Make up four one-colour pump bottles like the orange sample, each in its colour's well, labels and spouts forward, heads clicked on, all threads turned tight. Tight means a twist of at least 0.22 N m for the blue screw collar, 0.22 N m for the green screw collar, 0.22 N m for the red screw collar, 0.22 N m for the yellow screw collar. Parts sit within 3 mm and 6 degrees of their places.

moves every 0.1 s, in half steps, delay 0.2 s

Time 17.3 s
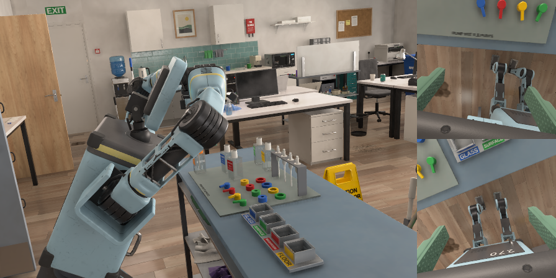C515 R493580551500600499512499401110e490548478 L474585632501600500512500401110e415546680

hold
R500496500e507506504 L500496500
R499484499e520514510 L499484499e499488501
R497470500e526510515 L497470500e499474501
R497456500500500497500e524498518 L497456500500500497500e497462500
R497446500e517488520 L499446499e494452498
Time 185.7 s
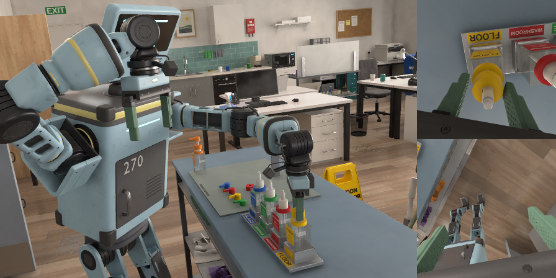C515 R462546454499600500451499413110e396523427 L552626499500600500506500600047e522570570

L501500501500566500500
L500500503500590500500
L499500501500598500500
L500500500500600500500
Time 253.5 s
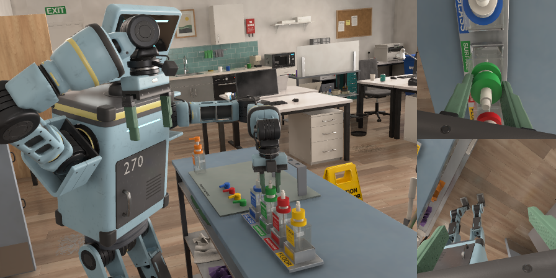C515 R462546454499600500451499413110e396523427 L540626544500600500598500480037e532568621

L499502499500612500500
L500502500499614501500
L500502500499614501500
L500502500499612501500
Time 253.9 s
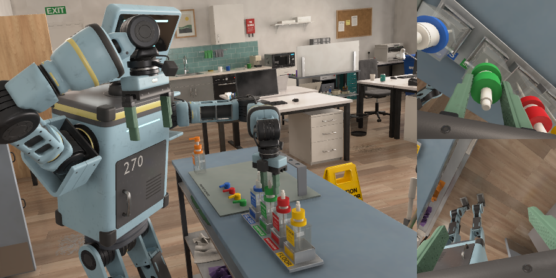C515 R462546454499600500451499413110e396523427 L539626544500600500559500419037e532567620

L500502497499612501500e500494500
L500500497499612501500
L499500499497612500500
L499500499497612500500
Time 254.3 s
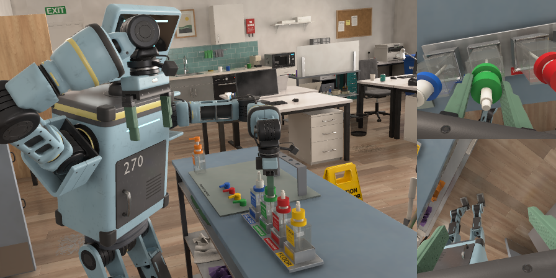C515 R462546454499600500451499413110e396523427 L540626544500600500478500402037e532567620

L500500497499612501500
L500500497499604501500
L500500500497566500500e500494503
hold
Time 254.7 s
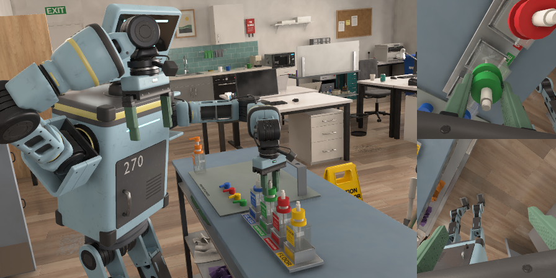C515 R462546454499600500451499413110e396523427 L540626544500600501413500451037e532567620

L500500500499504501500
hold
hold
L499500499500454500510
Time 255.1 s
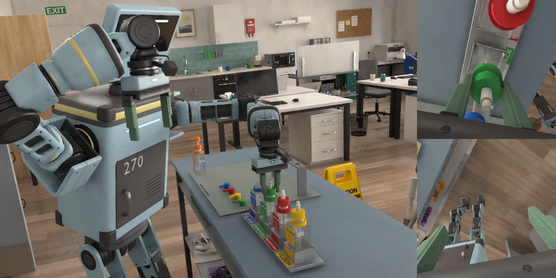C515 R462546454499600500451499413110e396523427 L540626544500600500405500469037e532566620

L500500500500410500500
L500500500500396500500
L501500501500394500500
L500500500500392500500
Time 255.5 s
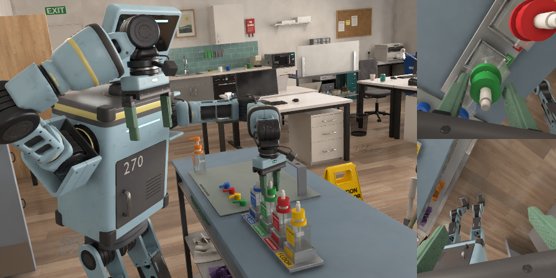C515 R461546454499600500451499413110e396523427 L540626544500600500426500432047e532567620

L500500500500392500500e500496500
L500500500500392500500
L500500500500392500500
L500502500501392501500
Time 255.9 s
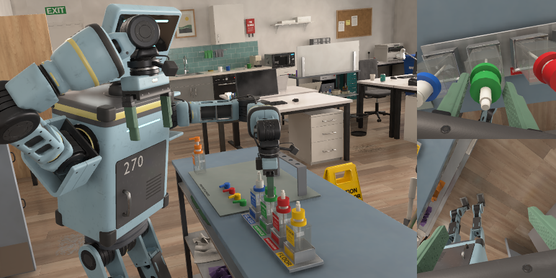C515 R462546454499600500451499413110e396523427 L540626544500600500498500400047e532567621

L500500500501392499500
L500500500501394499500e500496500
L500500500500394500500
L500500500500392500500
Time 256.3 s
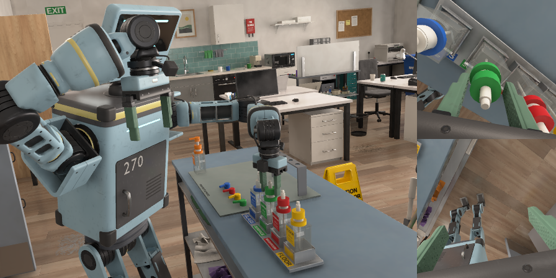C515 R462546454499600500451499413110e396523427 L540626544500600500572500430047e532568620

L500500500500392500500
L500500500500392500500
L500500500501392499500
L500500500501392499500e500496497
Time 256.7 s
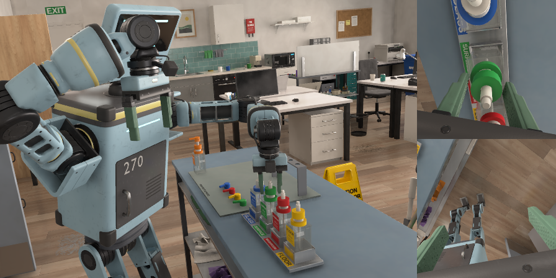C515 R462546454499600500451499413110e396523427 L540626544500600500600500504047e532568621

L500500500500394500500
L500500500500394500500
L500502500501400501500
L500500500500438500500
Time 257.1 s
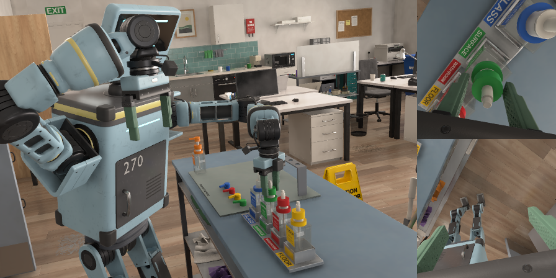C515 R461546454499600500451499413110e396523427 L540626544500600500566500575047e532568621

L500500500500478500500
hold
hold
hold
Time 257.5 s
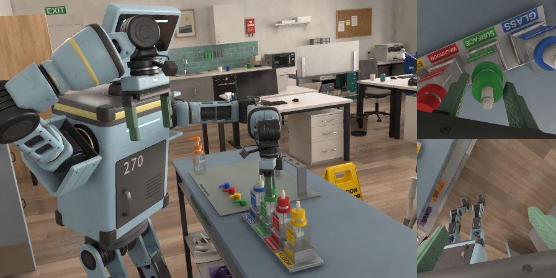C515 R462546454499600500451499413110e396523427 L540626544500600500533500594047e532569621

L500500500500518500483
L499500501500538500500
L499500501500566500500
L499500501500590500500e501492501
L497500500500600500500
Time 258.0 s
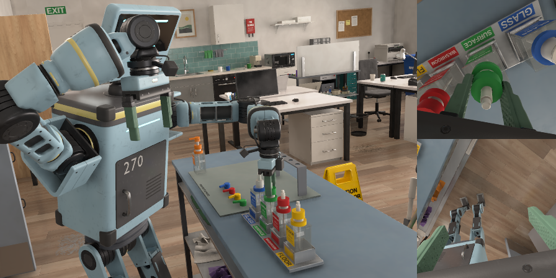C515 R462546454499600500451499413110e396523427 L540626544500600500546500589037e532569621

L497500500499602501493
L499500501499604501504
L500500500499602501500
L499500499499602501500
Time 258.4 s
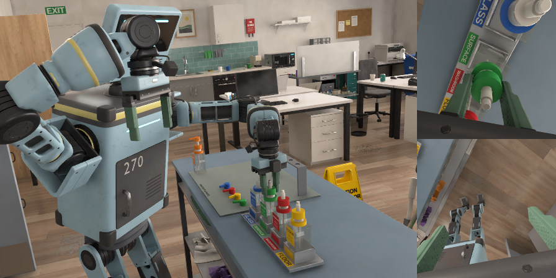C515 R462546454499600500451499413110e396523427 L539626544500600500593500537037e532568621

L499500499499602501500e499494499
L499500499499604501500
L500500500499604501500
L500502500500602500500
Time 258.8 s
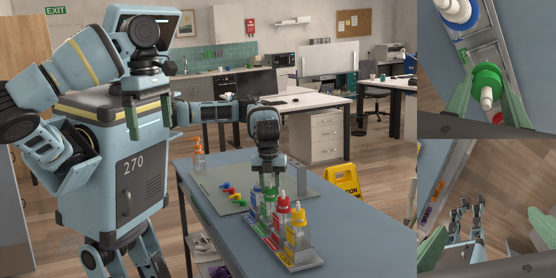C515 R462546454499600500451499413110e396523427 L539626544500600500592500461037e532568621

L500500500500596500500
L500500500500568500500
L500500500500534500500
L501500499500520500500
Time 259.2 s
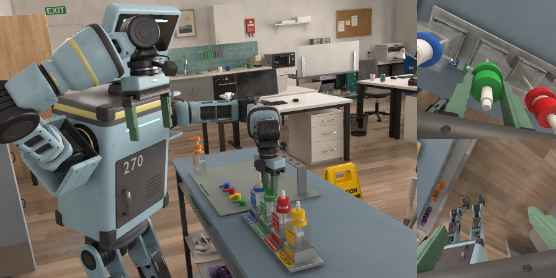C515 R462546454499600500451499413110e396523427 L539626544500600500540500409037e532568621

L501500499500516500500
L500500500497516500500
L500500500497516500500
L501500499499516499500
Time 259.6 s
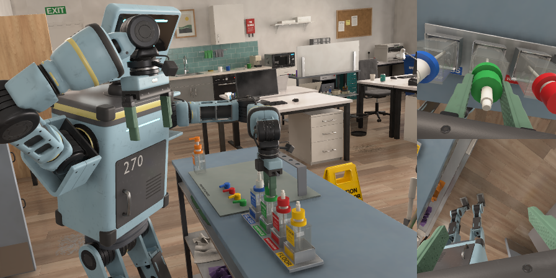C515 R462546454499600500451499413110e396523427 L539626544500600501521501402037e532568620

L500500497500516500500e501492499
L500500497500516500500
L499500499499516499500
L499500499497516500500
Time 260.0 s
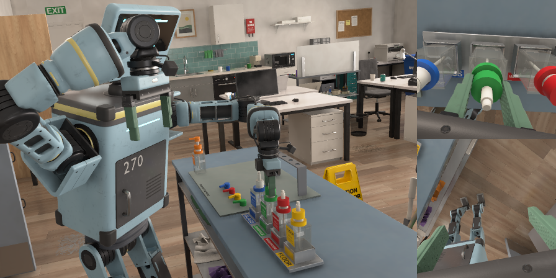C515 R462546454499600500451499413110e396523427 L539627544500600500509500400037e532567621

L499500499499516501500
L500500497499518501500
L500500497499518501500
L499500499497512500500
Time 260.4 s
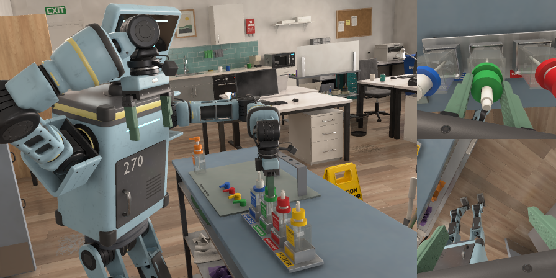C515 R462546454499600500451499413110e396523427 L539627544500600500497500400037e532567621

L499500499499510499500
L499500499500508500500
L501500499500508500500
L501500499500508500500
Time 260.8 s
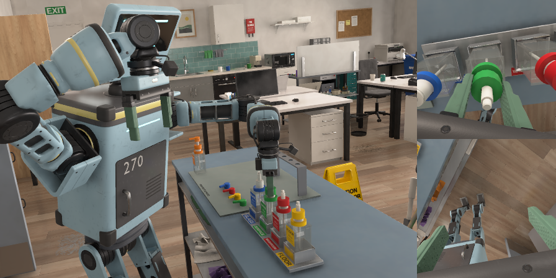C515 R462546454499600500451499413110e396523427 L539626544500600500489500401037e532567621

L501500499500508500500
L499500499500508500500
L499500499500508500500
L499500499499508501500
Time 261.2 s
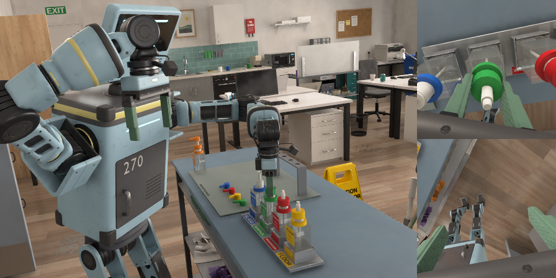C515 R461546454499600500451499413110e396523427 L539626544500600500485500401037e532567621

L501500499499508501500
L501500499500508500500
L501500499499508499500
L500500500499514499500
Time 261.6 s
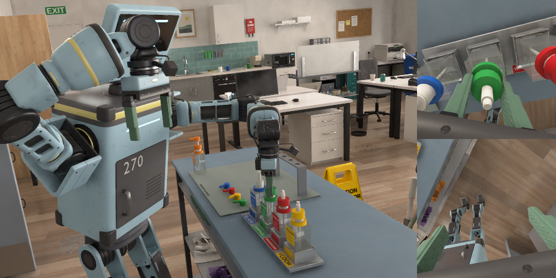C515 R462546454499600500451499413110e396523427 L539626544500600500481500402038e532567621

L499500499500522500500
L500500497500526500500
L501500499500524500500
L501500499497524500500
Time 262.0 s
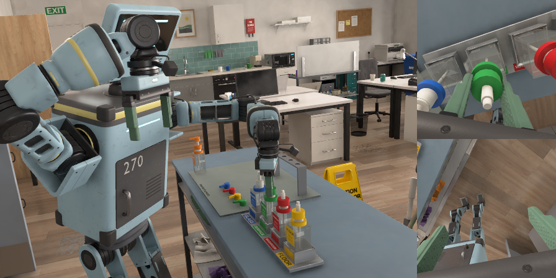C515 R462546454499600500451499413110e396523427 L539626544500600500471500404038e532567621

L501500499497524500500
L501500499500524500500
L501500499500524500500
L501502499497524500500
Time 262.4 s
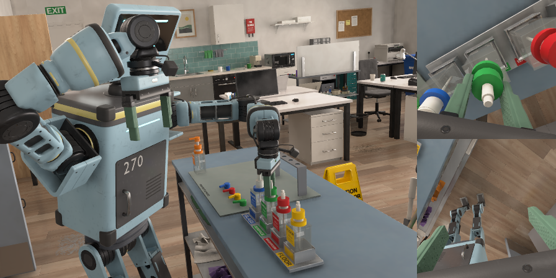C515 R462546454499600500451499413110e396523427 L539626544500600500455500411037e532567621

L503502497497524500500
L501500499500492500500
hold
hold
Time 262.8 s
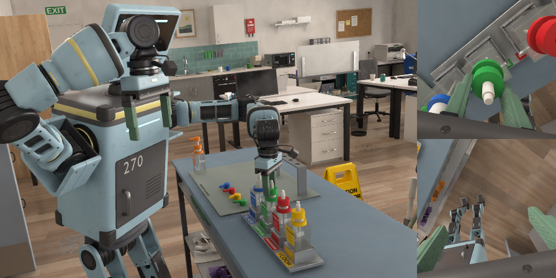C515 R461546454499600500451499413110e396523427 L539626545500600500441500419037e532567621

hold
hold
L500502500500508500490
L500502500499518501500
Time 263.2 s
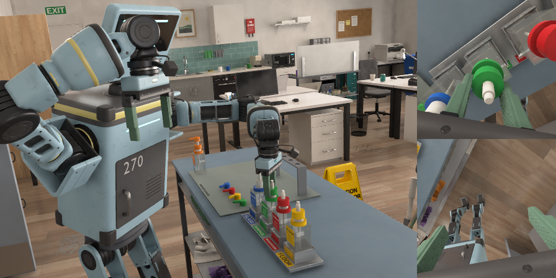C515 R462546454499600500451499413110e396523427 L539626544500600501447501415037e532567621

L499502499499520501500
L499502499499520501500
L500500500500500500500
hold
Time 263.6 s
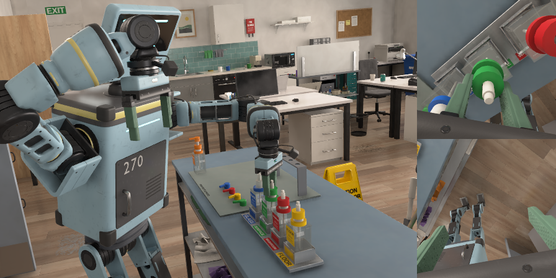C515 R462546454499600500451499413110e396523427 L539626545500600500440500420037e532567621

hold
hold
hold
L500500500500500500515
hold
